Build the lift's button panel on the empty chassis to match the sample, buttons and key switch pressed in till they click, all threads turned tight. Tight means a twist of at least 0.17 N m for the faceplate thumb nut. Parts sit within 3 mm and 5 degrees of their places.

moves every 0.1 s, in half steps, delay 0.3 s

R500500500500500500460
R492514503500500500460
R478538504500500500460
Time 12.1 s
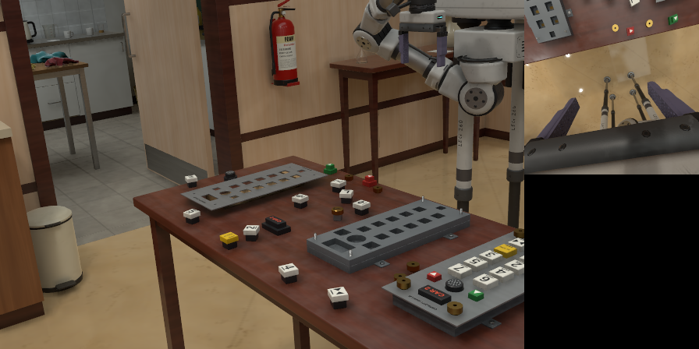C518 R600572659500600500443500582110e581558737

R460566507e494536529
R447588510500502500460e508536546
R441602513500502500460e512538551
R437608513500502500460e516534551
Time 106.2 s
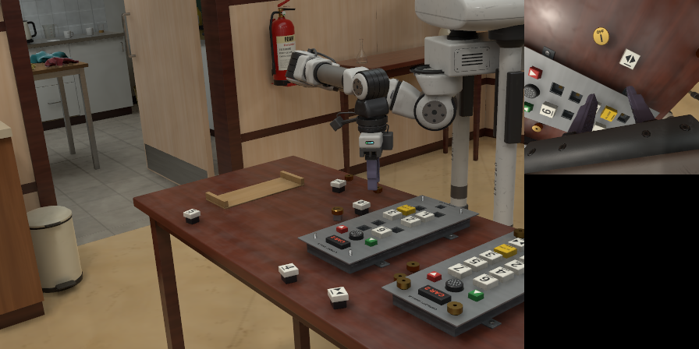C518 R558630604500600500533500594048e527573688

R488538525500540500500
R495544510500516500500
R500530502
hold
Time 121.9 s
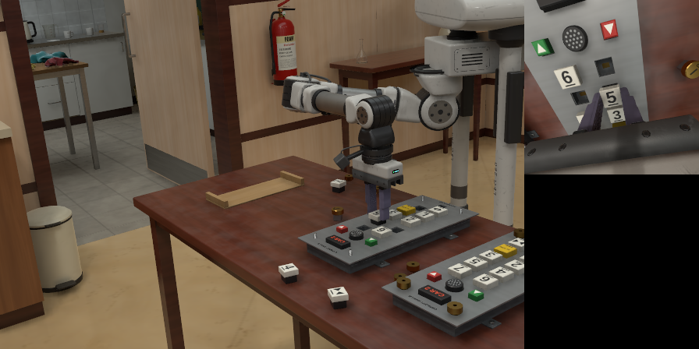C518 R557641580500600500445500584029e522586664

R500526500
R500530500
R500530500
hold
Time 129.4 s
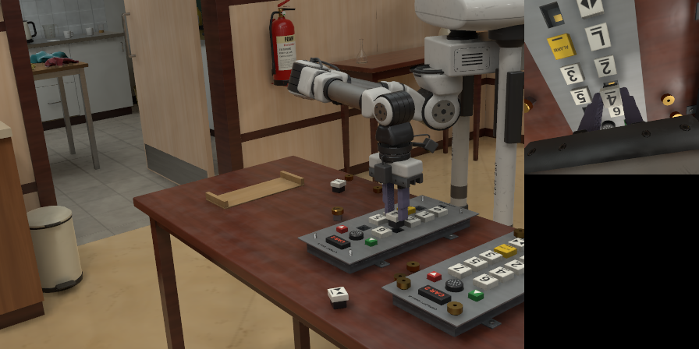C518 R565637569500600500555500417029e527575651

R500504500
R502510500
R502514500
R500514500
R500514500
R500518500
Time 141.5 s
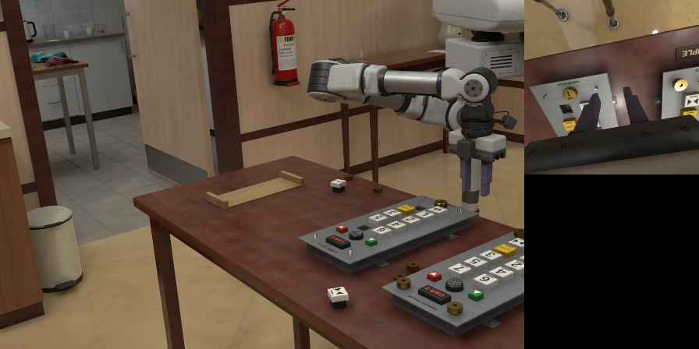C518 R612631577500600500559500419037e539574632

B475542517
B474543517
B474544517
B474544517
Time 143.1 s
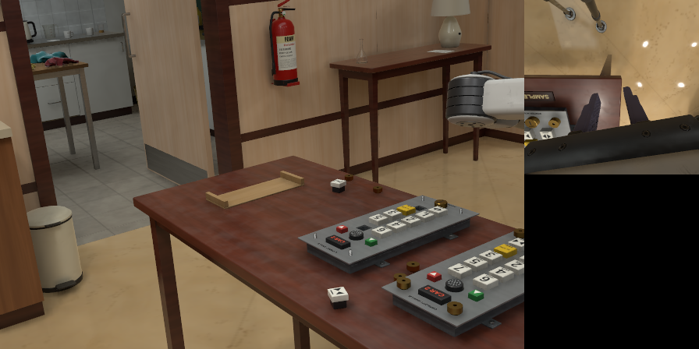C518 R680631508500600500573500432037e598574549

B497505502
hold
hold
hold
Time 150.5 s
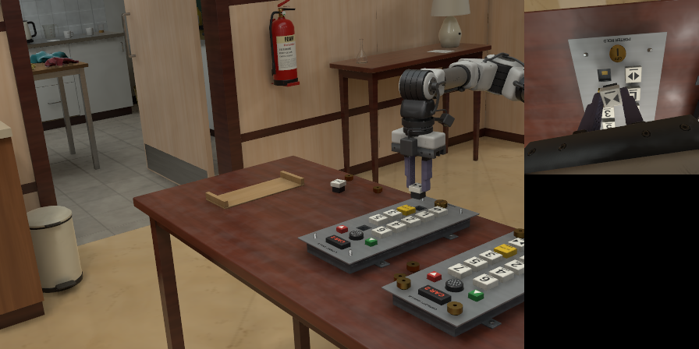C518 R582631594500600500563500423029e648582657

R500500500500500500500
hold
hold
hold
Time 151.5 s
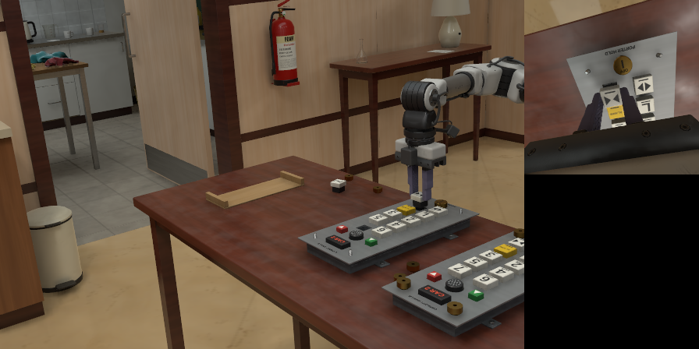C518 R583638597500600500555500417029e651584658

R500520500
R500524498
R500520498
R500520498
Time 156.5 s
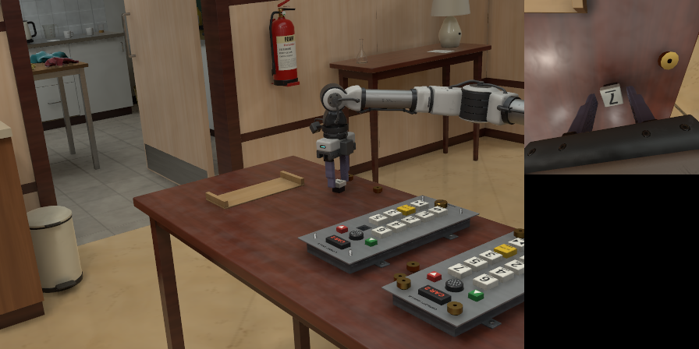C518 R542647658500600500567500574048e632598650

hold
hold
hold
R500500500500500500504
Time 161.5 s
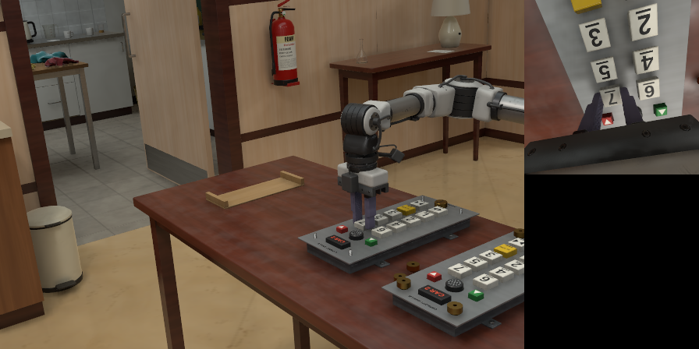C518 R547643574499600500555501417029e616590635

R500502500500502498510
R500500500
hold
hold
hold
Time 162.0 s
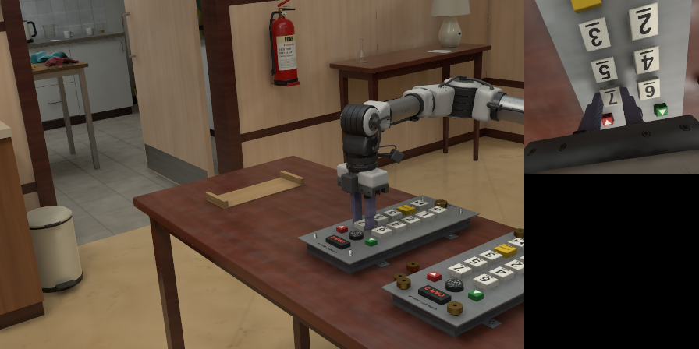C518 R547643574499600500555500417029e616590635

hold
R500494500
R500472500500498500500
R503450494500494500503
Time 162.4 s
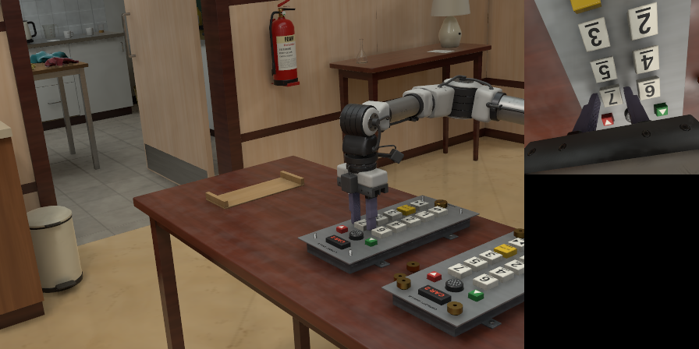C518 R547643574500600500555500416039e616590635

R517442466500474500500
R531448433500450500500
R542470408500430500500
R549490395500420500500e469508462
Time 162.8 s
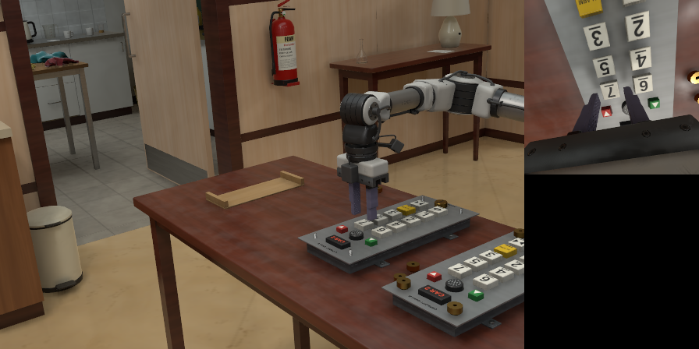C518 R548636573500600500558500419040e616587634

R553500391500416500500
R551504393500420500500
R541520414500436498500
R527538442498456498500
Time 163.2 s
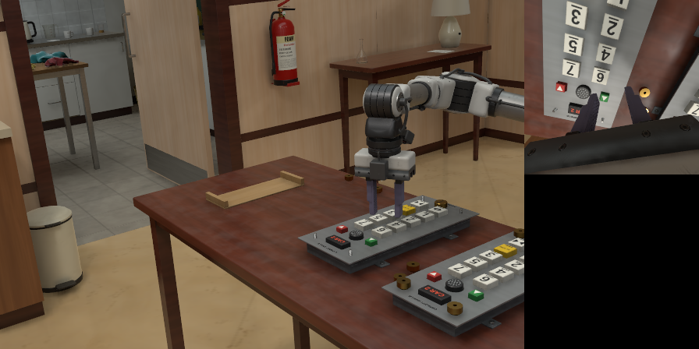C518 R558630553499600500591501460042e611585628

R513548469498476500500
R505546490
R502528498500498500500
R500510500
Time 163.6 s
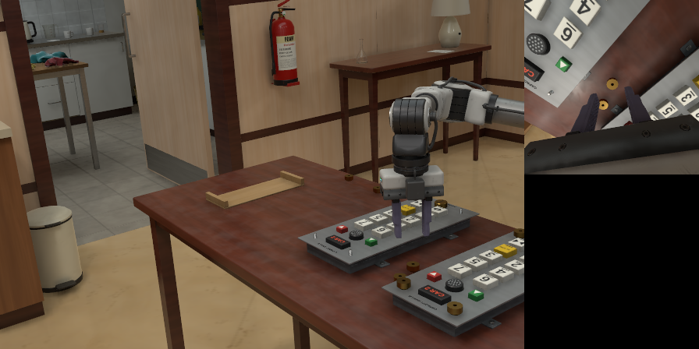C518 R566636536500600500600500502042e605588619

R500502500
hold
R500502500
R498516500
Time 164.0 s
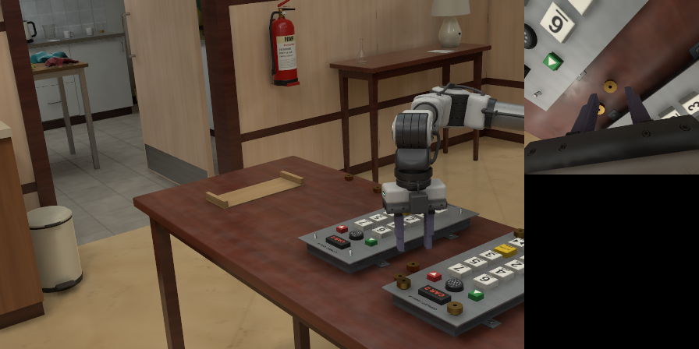C518 R567641536500600500600500504042e605591619

R496530500
R496536500
R498536500
R500532502
R500526500
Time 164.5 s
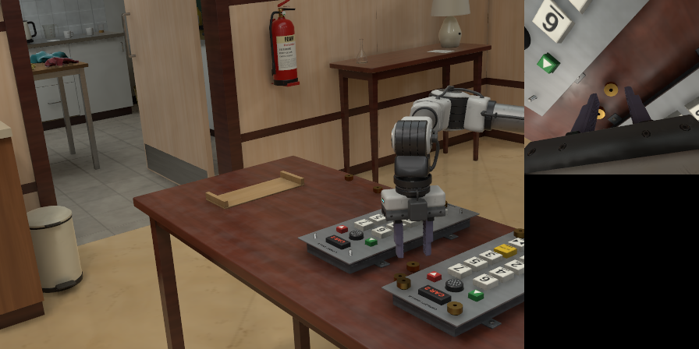C518 R566645536500600500600500503042e604593619

R500514500
hold
R500500500
R500500500500502500475
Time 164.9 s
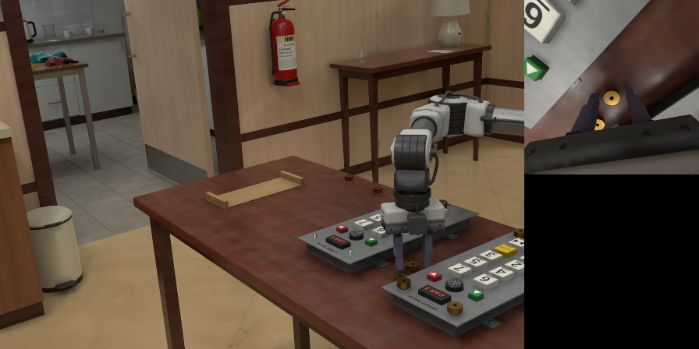C518 R566652536500600500600500503042e604596619

hold
hold
hold
hold
hold
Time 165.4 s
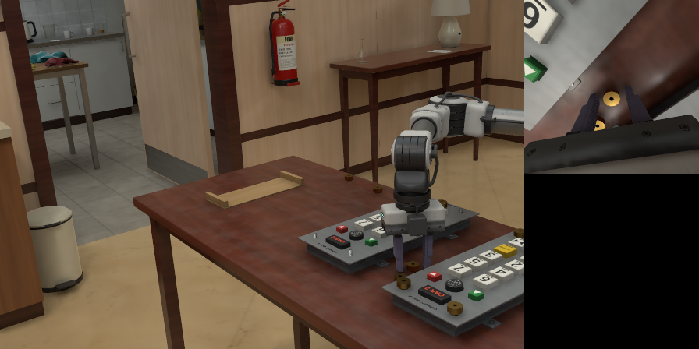C518 R566652536500600500600500503042e604596619

hold
hold
R500472500
R498442500
R494412504500494500500
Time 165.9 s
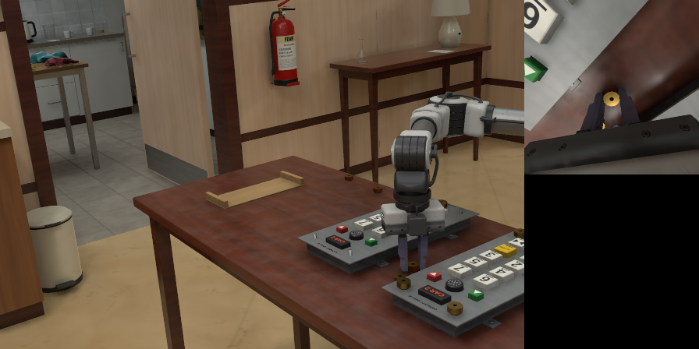C518 R566652536500600500600500503023e604596619

R485400511500484500500
R456426528500456500500
R430466546500428498500
R418494555500416498500
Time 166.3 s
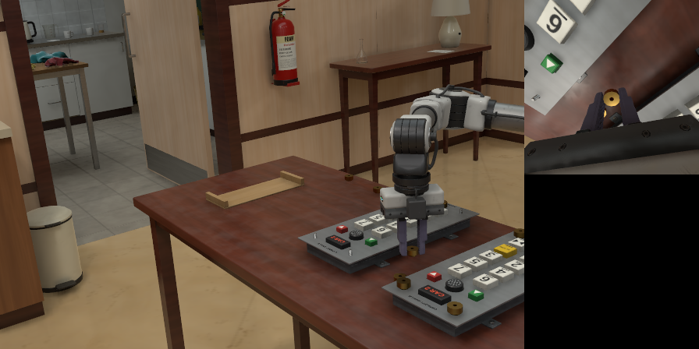C518 R565641536500600500600500504023e605591619

R416502555500414500500
R416502555500412502500
R416500557500412502500
R416500555498412502500
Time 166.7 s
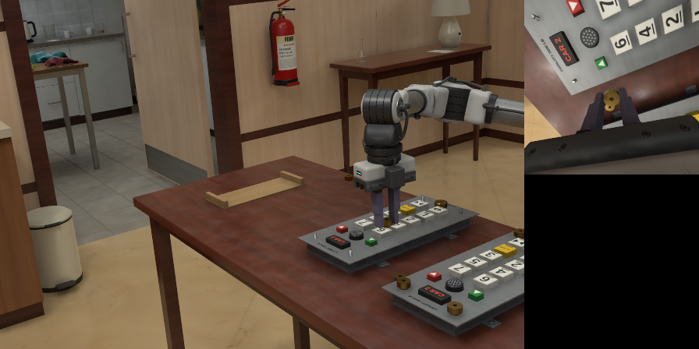C518 R552630545501600500588499548023e605588618

R416504553498414502500
R424512549500422502500
R437524541502436502500
R462538525502460502500
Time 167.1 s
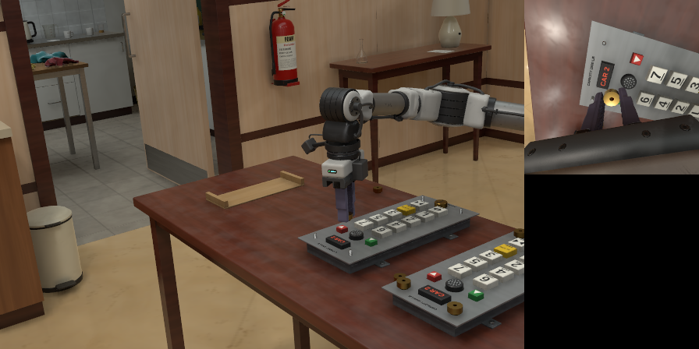C518 R534630556500600500541500591023e603590614

R485544511500482502500
R496530502
R500510500500500500500
hold
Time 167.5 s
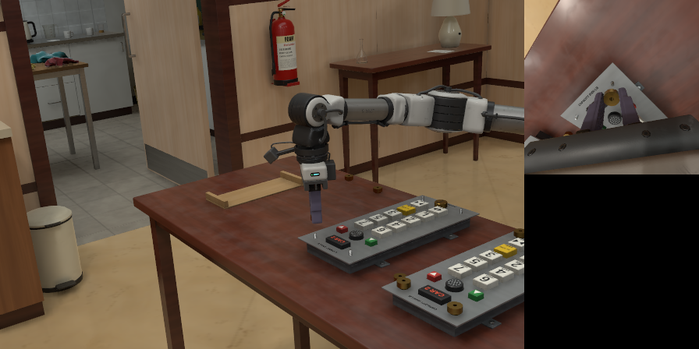C518 R521635565500600500496500600023e600592608

hold
R500504500
R500508500
R500510500
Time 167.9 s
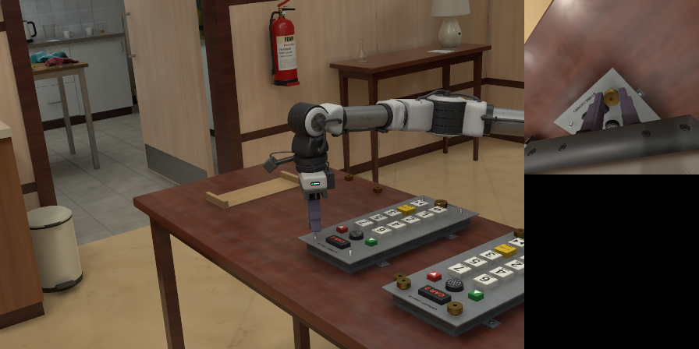C518 R521639565500600500494500600023e600594609

R500510500
R500512500
R500514500
hold
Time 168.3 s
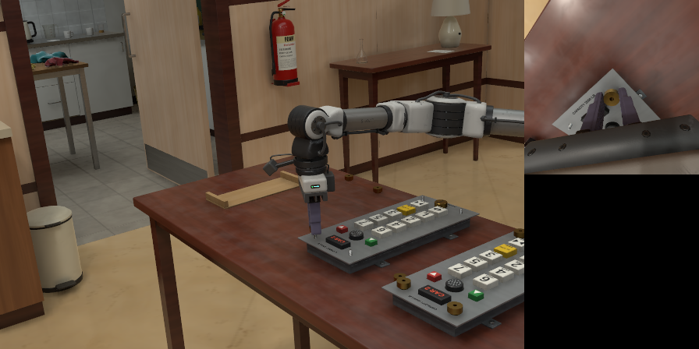C518 R521640565500600500494500600023e600594609

R500504498
hold
hold
R500502500500548500500
R500502498500596500500
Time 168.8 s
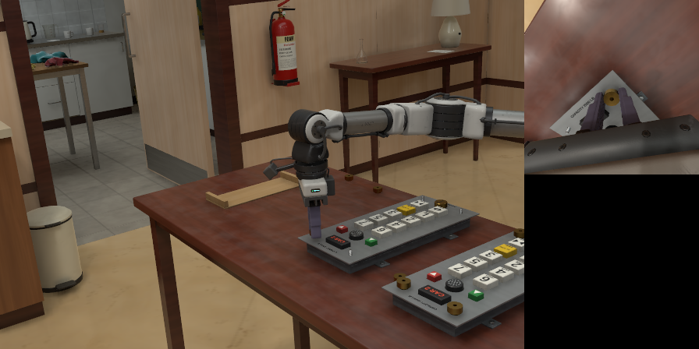C518 R520642565500600500494500600023e600595609

R500502498500616500500
R500502498500618500500e498504498
R500502498500618500500
R500502498502616500500
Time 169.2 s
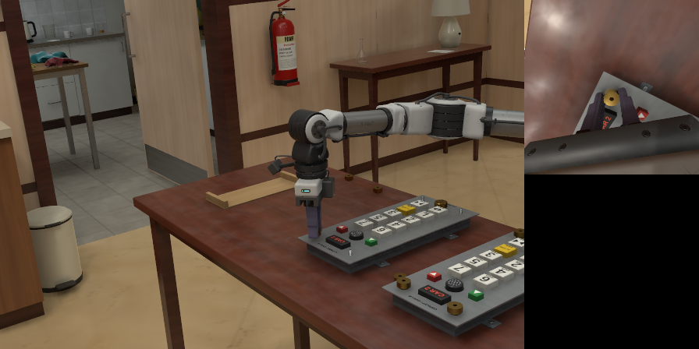C518 R520642565500600500538500592023e600595609

R500502498502616498500
R500502498500618500500
R500502498500618500500
R498502498500616500500e498506498
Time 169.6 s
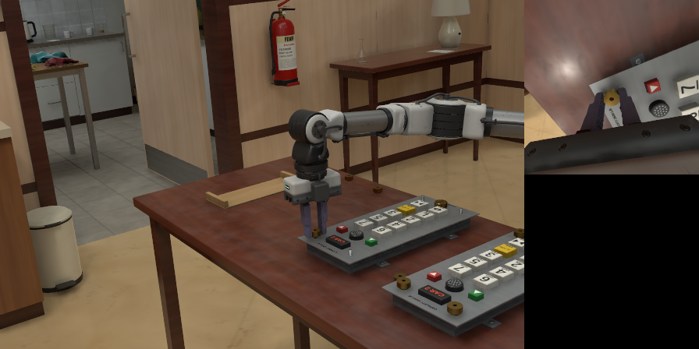C518 R520642565500600500595500530023e600595609

R498502498500616500500
R498502498500616500500
R498502498500618500500
R498502498502618500500
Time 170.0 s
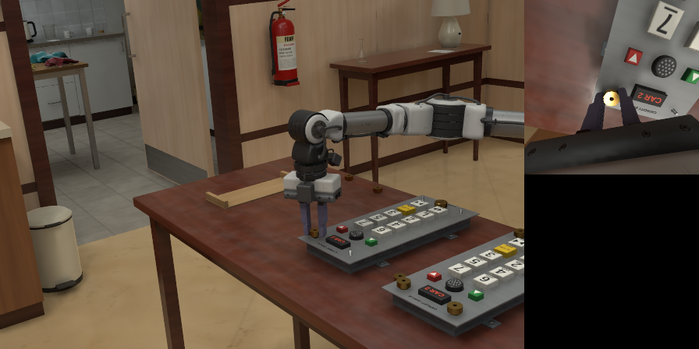C518 R521642565500600500584500446023e600596609

R498502498502618500500
R498502498500616500500
R498502498500616500500
R498502500502618500500
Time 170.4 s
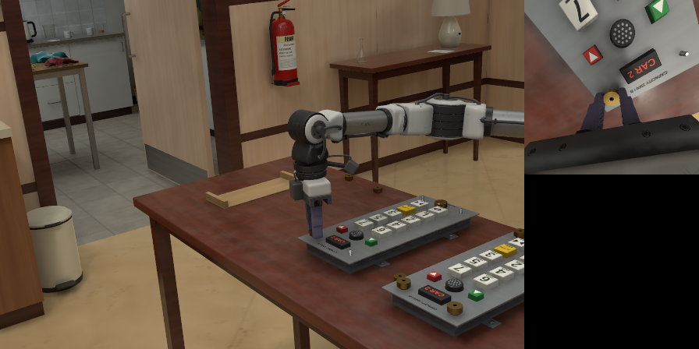C518 R521642565500600500513500401023e600595609

R498502500502618500500
R498502500502616500500e502504500
R498502500502616500500
R500502500502618500500
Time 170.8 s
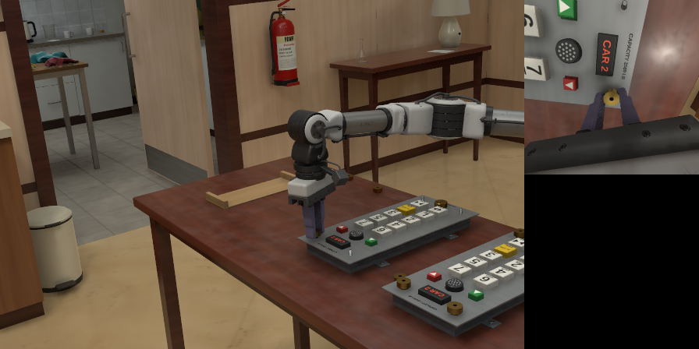C518 R521642565500600500432500427023e600595609

R500502500502618500500
R500502500502608500500
R500502500500568500500
R500502500500526500500
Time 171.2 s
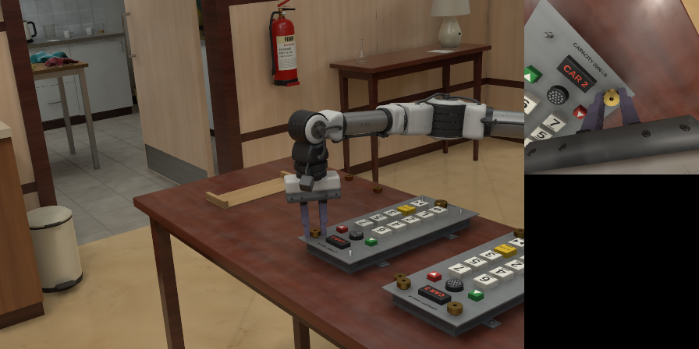C518 R520642565500600500400500505023e600595609

hold
hold
R500502500500500500510
R500502500500500500508
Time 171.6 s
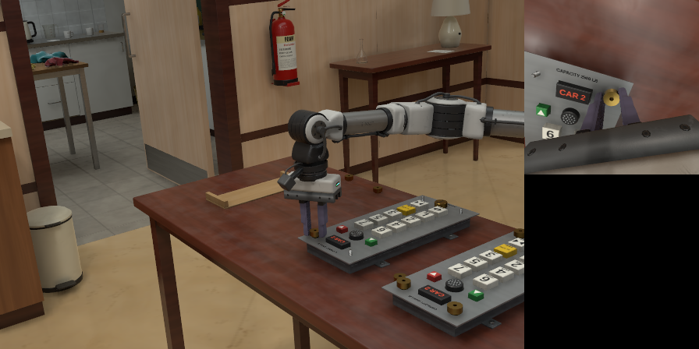C518 R520642565500600500411500545023e600595609

hold
hold
R500498500500492500500
R500498500500452500500
R498498498500408500500
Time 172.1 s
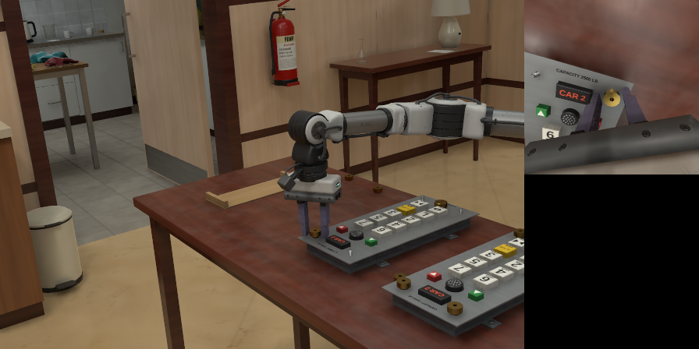C518 R521643565500600500411500545031e600595609

R498500500500386500500
R500500500500382500500
R500500500498384500500
R500500500498384500500e500508502
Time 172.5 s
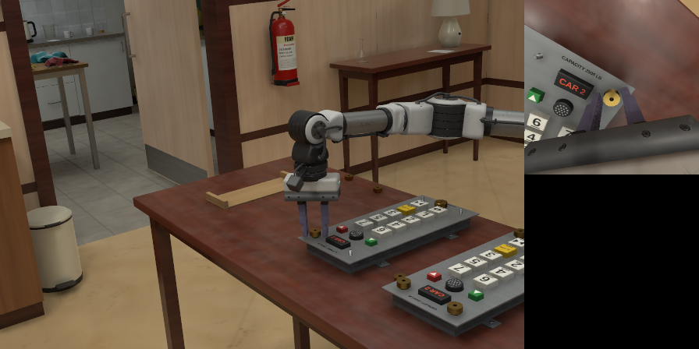C518 R520642565500600500401500512031e600595609

R500500500500382500500
R500500500500382500500
R500500500498384500500
R500500500498384500500
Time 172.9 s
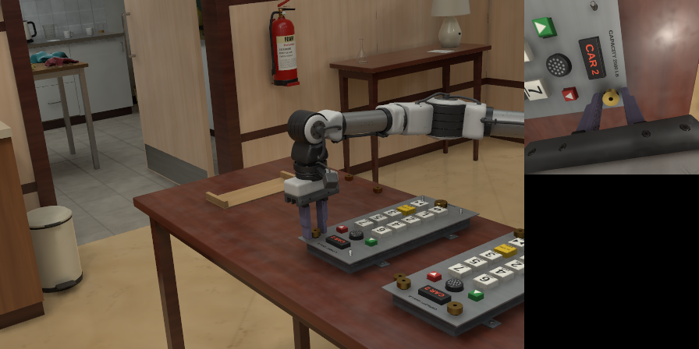C518 R520642565500600500427500431031e600596609

R500500500498382500500
R500500498500382500500
R500500500500384502500
R500500500498384500500
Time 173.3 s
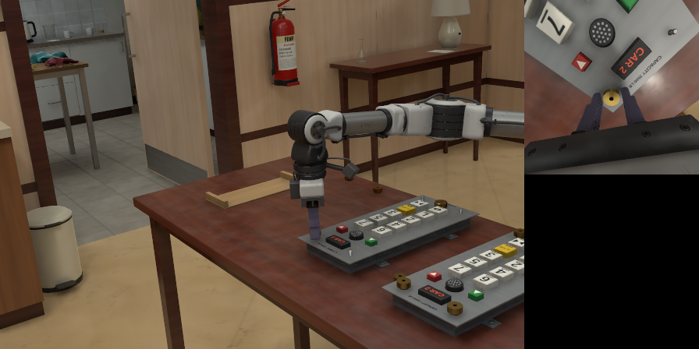C518 R520642565500600500506500400031e600596609

R500500502498384500500
R500500500498382500500
R500500500500382500500
R500500500500384500500
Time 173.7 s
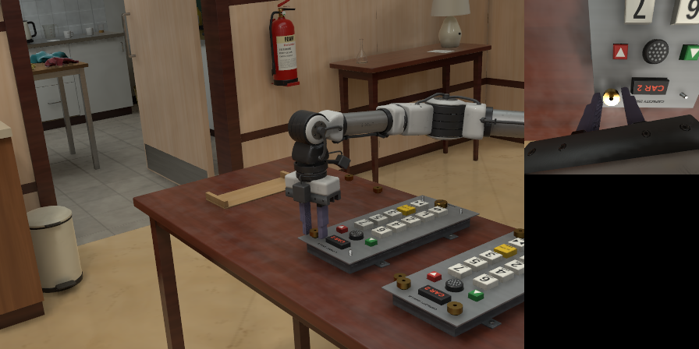C518 R520642565500600500580500440031e600595609

R500500500500384500500
R500500500498382500500
R500500500498382500500
R500500500500384500500
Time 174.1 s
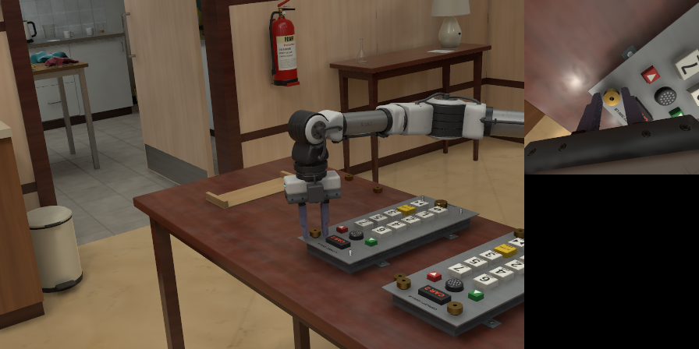C518 R520642565500600500597500523031e600595609

R500500500500384500500e498504496
R500500500500390500486
R500500500500432500500
R500498500500476500500
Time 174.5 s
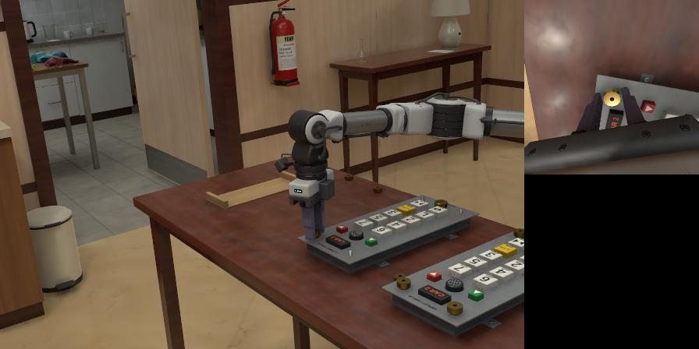C518 R520642565500600500545500589031e600595609

R500500500500496500500
hold
hold
R500500498500508500500
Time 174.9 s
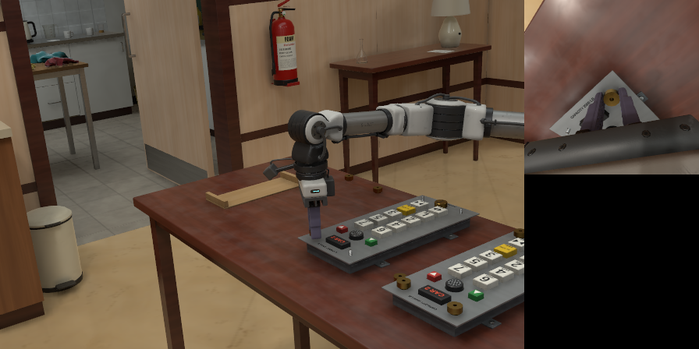C518 R520642565500600500494500600024e600596609

R500500498500548500500
R500500498500592500500
R500500500500614500500
R500500500500618500500
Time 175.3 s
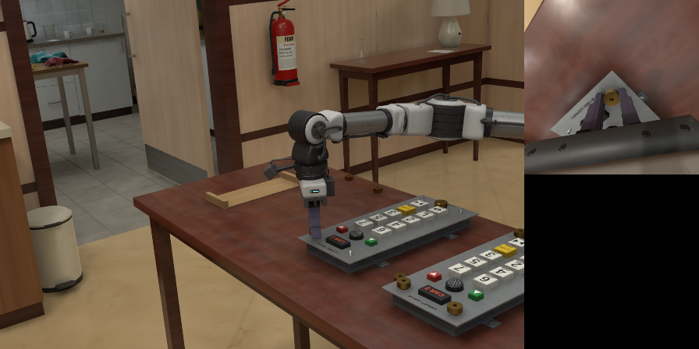C518 R520642565500600500500500600023e600596609

R500500498500616500500e496504498
R500500498502616500500
R500500498502618500500
R500500498500618500500
